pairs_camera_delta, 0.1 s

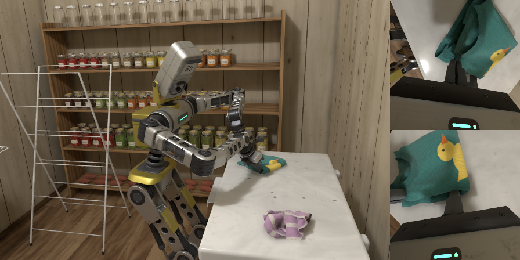R 301 182 1585, 49 66 57, 60 22 -77, 0. L 249 125 1674, 26 95 16, 84 -15 -52, 3. Base. Camera 1535, -4 -95 -30

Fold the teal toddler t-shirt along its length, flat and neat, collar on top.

R: position x=+4 y=+0 z=+3 | L: position x=+0 y=+0 z=+0 rotation rx=-0.1 ry=+0.0 rz=+0.0 grip=+1 | base forward=+0 left=+0 turn_left=+0.0
